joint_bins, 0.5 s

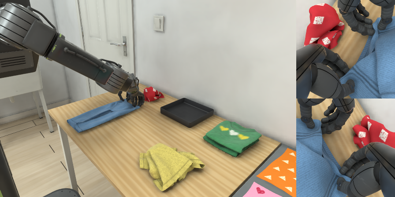R joints 52 14 -81 59 40 -39 30, 585 -16 774, -4 -2 -100, 87 48 -4, 9, tips 14 35 100, 17 54 104, 3 59 104, -11 59 103, -23 61 92. L joints 56 25 -91 67 42 -35 41, 583 89 773, -4 2 -100, -92 40 4, 12, tips 14 -33 100, 17 -55 104, 3 -60 104, -11 -60 102, -23 -61 92. Torso joints 791. Base. Camera -44 -885 1311, 58 70 -42, 77 -64 -1

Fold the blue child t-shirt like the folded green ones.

127 131 128 134 125 127 131 0 128 131 128 128 124 127 128 124 127 128 122 128 128 122 128 127 132 129 134 124 126 131 0 128 124 127 128 133 127 128 134 128 128 133 128 128 133 128 128 128 128 128
